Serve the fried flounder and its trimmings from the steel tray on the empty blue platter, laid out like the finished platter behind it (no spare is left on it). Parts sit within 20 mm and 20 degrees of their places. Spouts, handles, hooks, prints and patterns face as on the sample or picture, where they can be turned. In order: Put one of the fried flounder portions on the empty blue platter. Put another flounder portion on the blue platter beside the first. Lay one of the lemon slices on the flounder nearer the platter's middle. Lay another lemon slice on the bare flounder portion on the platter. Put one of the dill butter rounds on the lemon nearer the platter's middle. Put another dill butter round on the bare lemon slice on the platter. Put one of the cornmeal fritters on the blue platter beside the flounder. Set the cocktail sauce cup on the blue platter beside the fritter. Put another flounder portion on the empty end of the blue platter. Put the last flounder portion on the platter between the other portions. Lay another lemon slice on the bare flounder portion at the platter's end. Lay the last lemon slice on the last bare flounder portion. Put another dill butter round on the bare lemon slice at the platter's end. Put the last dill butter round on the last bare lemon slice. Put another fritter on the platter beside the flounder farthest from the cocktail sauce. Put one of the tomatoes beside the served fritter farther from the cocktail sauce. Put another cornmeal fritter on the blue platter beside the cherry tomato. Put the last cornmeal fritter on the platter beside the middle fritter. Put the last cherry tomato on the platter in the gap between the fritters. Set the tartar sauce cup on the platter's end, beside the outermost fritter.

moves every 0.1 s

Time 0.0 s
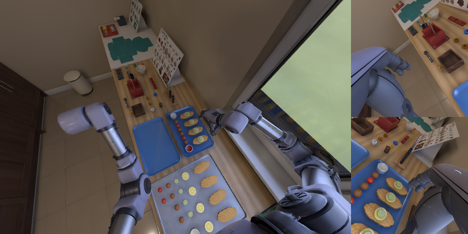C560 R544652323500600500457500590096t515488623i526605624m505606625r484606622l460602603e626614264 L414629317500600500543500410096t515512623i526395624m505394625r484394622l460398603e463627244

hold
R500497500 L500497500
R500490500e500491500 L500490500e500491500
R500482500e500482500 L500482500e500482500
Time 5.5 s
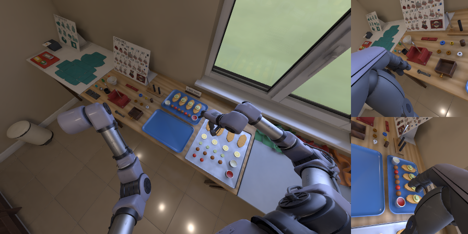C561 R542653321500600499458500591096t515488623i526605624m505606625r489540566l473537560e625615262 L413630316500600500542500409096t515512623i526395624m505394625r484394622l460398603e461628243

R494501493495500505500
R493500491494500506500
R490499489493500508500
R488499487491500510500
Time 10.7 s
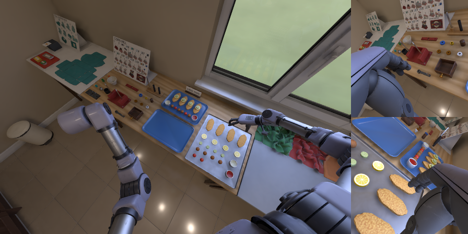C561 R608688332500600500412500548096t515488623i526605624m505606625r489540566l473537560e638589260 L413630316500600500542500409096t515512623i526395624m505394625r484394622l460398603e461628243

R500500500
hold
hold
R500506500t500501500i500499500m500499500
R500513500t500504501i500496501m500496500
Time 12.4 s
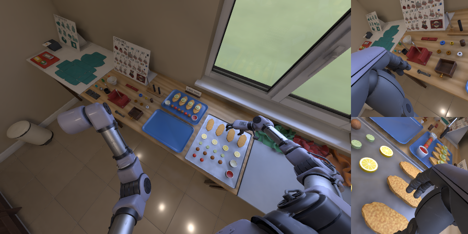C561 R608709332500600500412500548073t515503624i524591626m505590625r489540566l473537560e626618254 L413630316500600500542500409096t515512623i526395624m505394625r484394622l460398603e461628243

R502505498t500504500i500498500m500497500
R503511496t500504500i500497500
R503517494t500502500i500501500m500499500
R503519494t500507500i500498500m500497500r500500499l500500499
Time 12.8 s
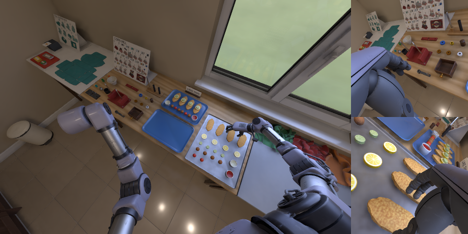C561 R609713331500600500412500548068t515506624i524589626m505588625r489540566l473537560e624620254 L413630316500600500542500409096t515512623i526395624m505394625r484394622l460398603e461628243

R502517496t500501500i500500499m500499500l500501500
R501514498t500502500i500501500m500499500l500501500
R500510499t500497500i500499500m500501500l500500501
R500506500r500500501
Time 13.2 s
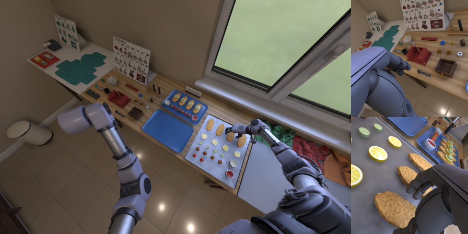C561 R609719329500600500412500548065t515508624i524589626m505587625r489540565l473538560e620625255 L413630316500600500542500409096t515512623i526395624m505394625r484394622l460398603e461628243

hold
hold
hold
R500501500
R500502500
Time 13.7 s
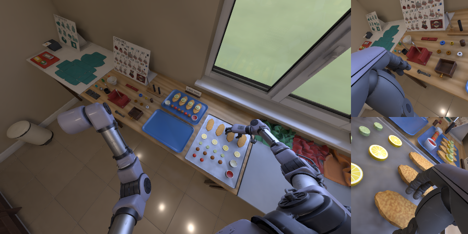C561 R609720329500600500412500548066t515506624i524587626m505587625r489540566l473538560e619625256 L413630316500600500542500409096t515512623i526395624m505394625r484394622l460398603e461628243

R500503500
R500503500
R500503500
R500503500
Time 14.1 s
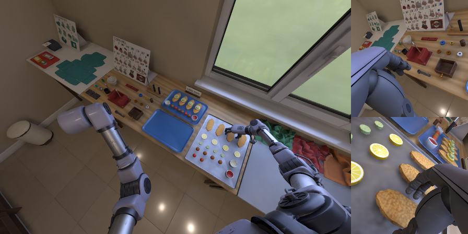C561 R609721329500600500412500548066t515506624i524587626m505587625r489540566l473538560e618626256 L413630316500600500542500409096t515512623i526395624m505394625r484394622l460398603e461628243

R500504500
R500504500
R500503500
R500503500
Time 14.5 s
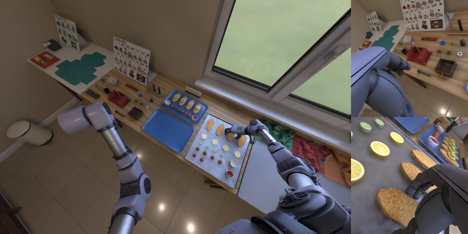C561 R610723329500600500412500548066t515506624i524587626m505587625r489540566l473538560e617627257 L413630316500600500542500409096t515512623i526395624m505394625r484394622l460398603e461628243

R500504500
R500500500
hold
hold
R500500500
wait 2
R500499500t499501500i500499500m500499500
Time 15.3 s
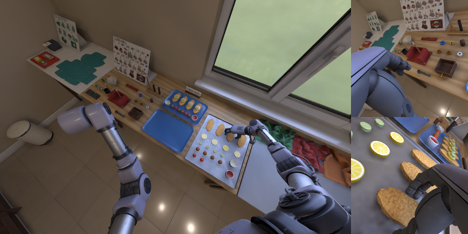C561 R609723329500600500412500548066t516506624i524587626m505587625r489540566l473538560e617627257 L413630316500600500542500409096t515512623i526395624m505394625r484394622l460398603e461628243

R500498500t499505500i500496500m500495500
Rt500505500i500496500
Rt500505500i500496500m500495500
Rt500504500i500495500m500495500
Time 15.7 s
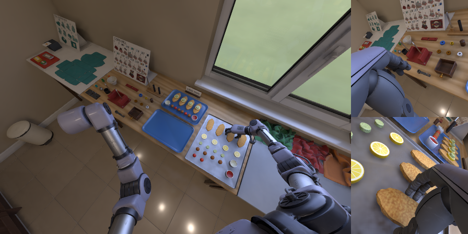C561 R609722329500600500412500548057t515511624i524583626m505583625r489540566l473538560e617627257 L413630316500600500542500409096t515512623i526395624m505394625r484394622l460398603e461628243

Rt500504500i500495500m500495500
Rt500504500i500495500m500495500
Rt500504500i500495500m500495500
Rt500499500i500495500m500501500
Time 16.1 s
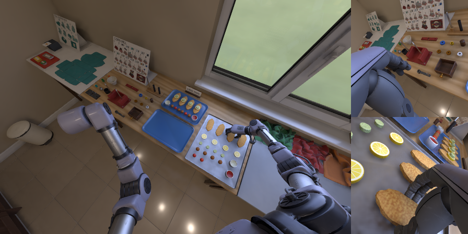C561 R609722329500600500412500548050t515513625i523578626m505578626r489540566l473538560e617627257 L413630316500600500542500409096t515512623i526395624m505394625r484394622l460398603e461628243

Rt500504500i500499500m500499500r500500499l500500499
Rt501507499m500498499r500500497l500500497
hold
Rt501507499i500497499m500496499r500500497l500500497
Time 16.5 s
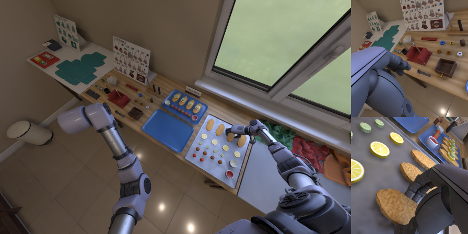C561 R610722329500600500412500548049t515515624i523578626m505578625r489540564l473538558e617627257 L413630316500600500542500409096t515512623i526395624m505394625r484394622l460398603e461628243

Ri500495499r500500497l500500498
R500498500t500505500r500500497l500500498
R500492500i500497500l500501498
R498484501t500506500r500501498
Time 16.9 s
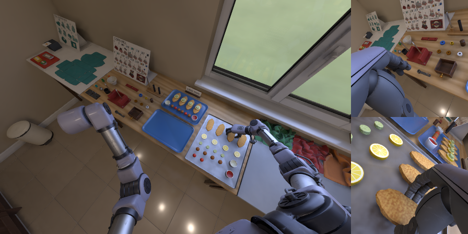C561 R609720329500600500412500548048t515514624i523577625m505577625r489540560l473538555e618626256 L413630316500600500542500409096t515512623i526395624m505394625r484394622l460398603e461628243

R487476503
R473472504
R459479506
R449488508500501500500
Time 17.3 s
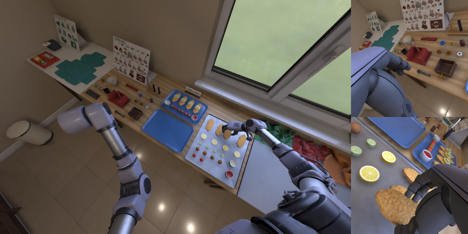C561 R596710332500600500412500548048t515514625i523577625m505577625r488541559l473539554e623622252 L413630316500600500542500409096t515512623i526395624m505394625r484394622l460398603e461628243

R445496508
R447499508500501500500
R445500509
R445500509501501501500
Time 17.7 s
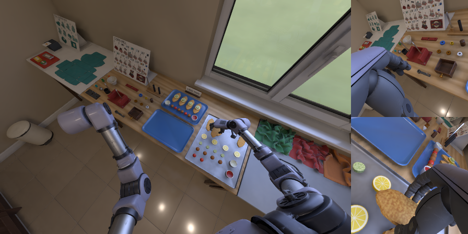C561 R572710335500600500413500549048t515514625i523577625m505577625r488541559l473539554e611634250 L413630316500600500542500409096t515512623i526395624m505394625r484394622l460398603e461628243

R447500509501502500500
R446500508
R446499508500501500500
R445499508500501500500
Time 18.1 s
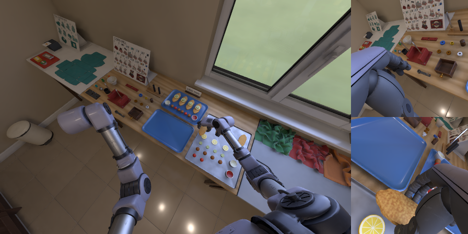C561 R549710339500600500414500551048t515514625i523577625m505577625r488541559l473539554e592645251 L413630316500600500542500409096t515512623i526395624m505394625r484394622l460398603e461628243

R446500509500501500500
R445500509500502500500
R446500508
R445500508501501500500
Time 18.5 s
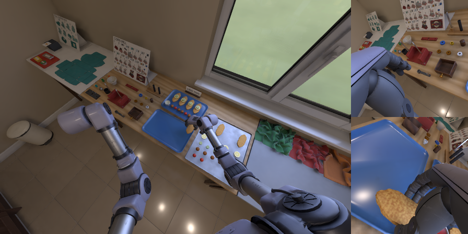C561 R525710342500600500415500553048t515514625i523577625m505577625r488541559l473539554e569650254 L413630316500600500542500409096t515512623i526395624m505394625r484394622l460398603e461628243

R447500508501501500500
R447501508500501500500
R448507508500501500500
R453514508
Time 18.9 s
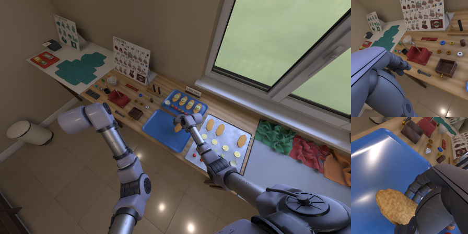C561 R503712346500600500416500554048t515514625i523577625m505577625r488541559l473539554e548647259 L413630316500600500542500409096t515512623i526395624m505394625r484394622l460398603e461628243

R468519504
R484521502
R494519501
R499513501
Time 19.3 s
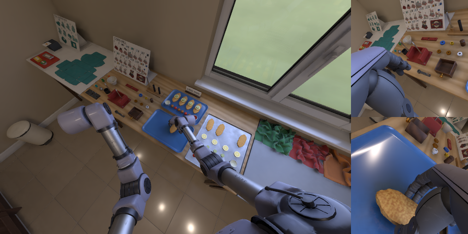C561 R496720347500600500416500554048t515514625i523577625m505577625r488541559l473539554e540643264 L413630316500600500542500409096t515512623i526395624m505394625r484394622l460398603e461628243

R501507500
hold
hold
hold
R500501500t500503500i500499500m500499500
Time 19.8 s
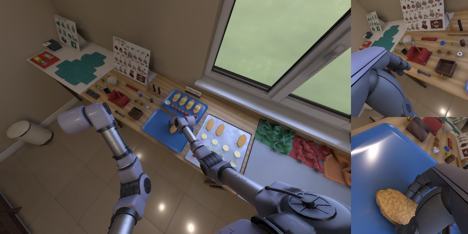C561 R496722347500600500416500554048t515514625i523577625m505577625r488541559l473539554e540643265 L413630316500600500542500409096t515512623i526395624m505394625r484394622l460398603e461628243

Rt500499500i500499500m500499500
Ri500501500m500501500
hold
Rt500499500i500502500m500502500
R500499500i500502500
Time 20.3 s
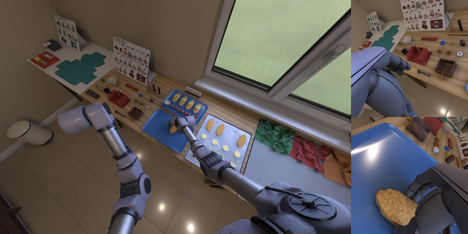C561 R496722347500600500416500554052t515512625i523579625m505579625r488541559l473539554e540643265 L413630316500600500542500409096t515512623i526395624m505394625r484394622l460398603e461628243

R500493500t500495500i500505500m500505500
R503485500t500493500i501508500m500508500r500499503l500499503
R513477497t500491500i501510500m500511500r500499505l500499504
R526474495500501500500r500499505l500499504
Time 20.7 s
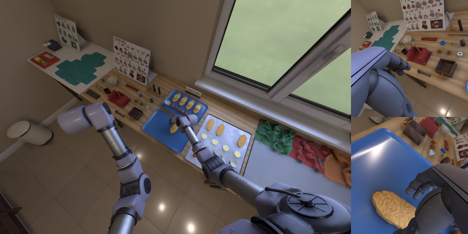C561 R500714346500600501416500555069t515505625i524588626m505589625r489540563l473538557e542645262 L413630316500600500542500409096t515512623i526395624m505394625r484394622l460398603e461628243

R539480492
R547489490r500500502
R552496489l500500501
R552500489499501500500
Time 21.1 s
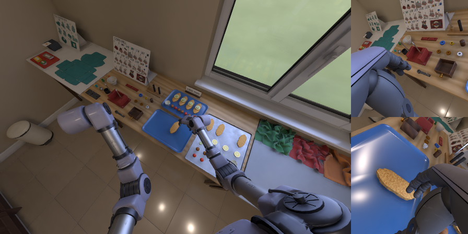C561 R520710342500600501417500555073t515502625i524590626m505591625r489540566l473537559e559650254 L413630316500600500542500409096t515512623i526395624m505394625r484394622l460398603e461628243

R552500489
R553500488
R552500489
R553501489500501500500
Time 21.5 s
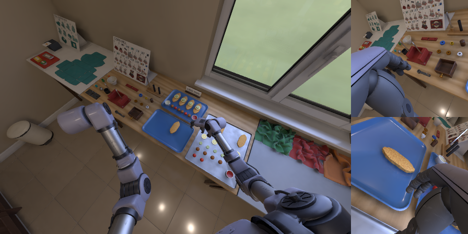C561 R543710337500600500417500556074t515502625i524590626m505591625r489540566l473537559e581649249 L413630316500600500542500409096t515512623i526395624m505394625r484394622l460398603e461628243

R551500490
R551500489
R553500489
R553500489
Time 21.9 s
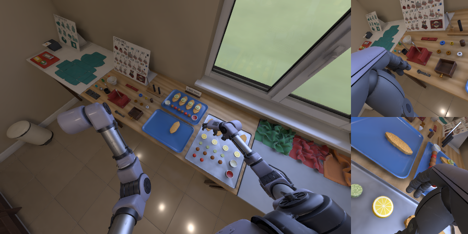C561 R565710332500600500418500557074t515502625i524590626m505591625r489540566l473537559e603641245 L413630316500600500542500409096t515512623i526395624m505394625r484394622l460398603e461628243

R552500489500501500500
R551500489
R553501488
R551501489
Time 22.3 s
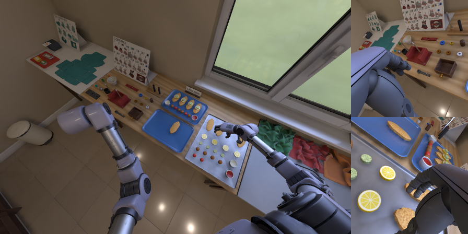C561 R587710327500600500418500557074t515502625i524590626m505591625r489540566l473537559e622627244 L413630316500600500542500409096t515512623i526395624m505394625r484394622l460398603e461628243

R552501489500501500500
R552501489
R551502489
R550504489
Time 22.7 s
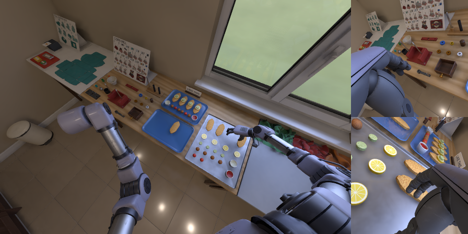C561 R610711322500600501419500558074t515502625i524590626m505591625r489540566l473537559e633612247 L413630316500600500542500409096t515512623i526395624m505394625r484394622l460398603e461628243

R547505490499501500500
R542506491
R531505493
R521504495
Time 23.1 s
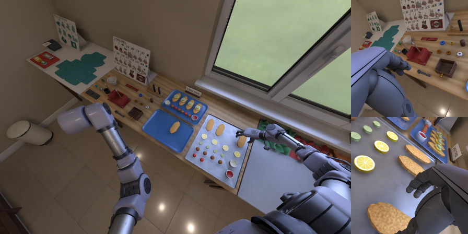C561 R626713319500600500419500559074t515502625i524590626m505591625r489540566l473537559e634609250 L413630316500600500542500409096t515512623i526395624m505394625r484394622l460398603e461628243

R510502498500500500500
R503501499
hold
hold
R500505500t500502500i500497500m500497500
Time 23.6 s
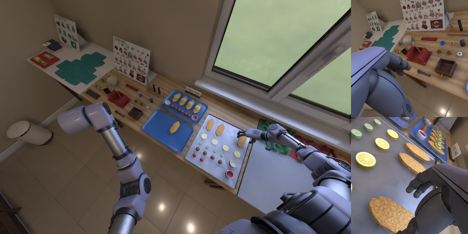C561 R628713319500600500419500559074t515502625i524590626m505591625r489540566l473537559e633610250 L413630316500600500542500409096t515512623i526395624m505394625r484394622l460398603e461628243

R500510500t500504500i500495500m500495500
R500514500m500495500
R501515500t500504500i500495500m500495500
R500514499t500504500i500495500m500495500
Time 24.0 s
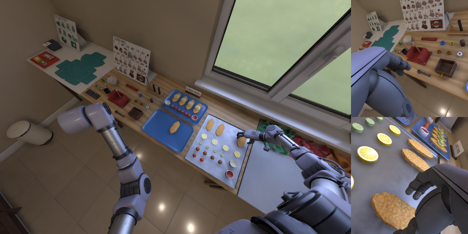C561 R628719319500600500419500559064t515506625i524585625m505585625r489540566l473537559e629616251 L413630316500600500542500409096t515512623i526395624m505394625r484394622l460398603e461628243

R499511499i500495500m500495500
R500507500t500504500i500495500m500495500
R500504501t500504500i500495500m500495500
Rt500504500i500495500m500495500
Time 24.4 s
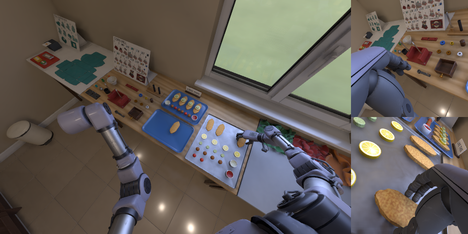C561 R628722318500600500419500559053t515511625i523579625m505579625r489540566l473537559e626619252 L413630316500600500542500409096t515512623i526395624m505394625r484394622l460398603e461628243

Rt500504500i500495500m500495500
Rt500499500i500499500m500495500
Rt500502500i500499500m500499500
Rt501507499i500498499m500499499r500500498l500500498
Rr500500497
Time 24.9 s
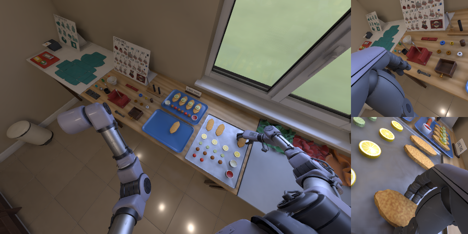C561 R628722318500600500419500559050t515511625i523576626m505576626r489540566l473537559e626620252 L413630316500600500542500409096t515512623i526395624m505394625r484394622l460398603e461628243

Rt500507499i500496499m500497499l500500497
R500500500m500496499r500500497
Rt500505500r500500497l500500498
Ri500496500l500501498
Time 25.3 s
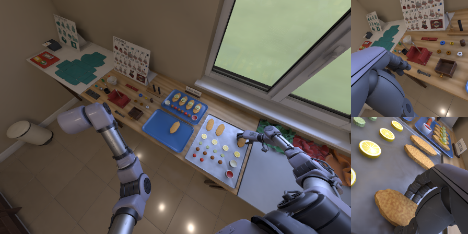C561 R628722318500600500419500559048t515513624i523576625m505576625r489540562l473537556e626620252 L413630316500600500542500409096t515512623i526395624m505394625r484394622l460398603e461628243

R500498500
R500491500t501506500r500501499l500501498
R498483501
R486476503
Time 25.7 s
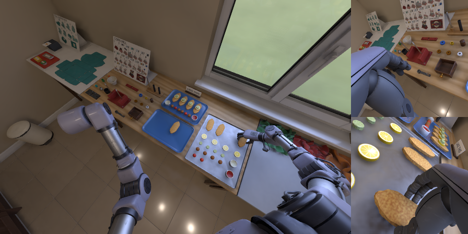C561 R628719319500600500419500559048t515512624i523575625m505575625r488541560l473539554e629616251 L413630316500600500542500409096t515512623i526395624m505394625r484394622l460398603e461628243

R471473505
R457480506
R448490507
R442496508500499501500
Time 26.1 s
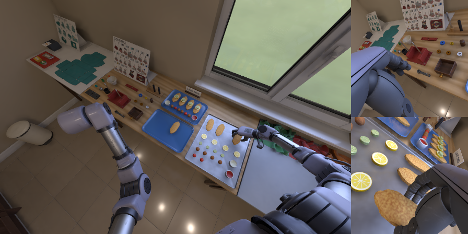C561 R611710321501600500419501559048t515512624i523575625m505575625r488541560l473539553e634610247 L413630316500600500542500409096t515512623i526395624m505394625r484394622l460398603e461628243

R444498510
R446499510500499500500
R446500509
R445500509501499500500
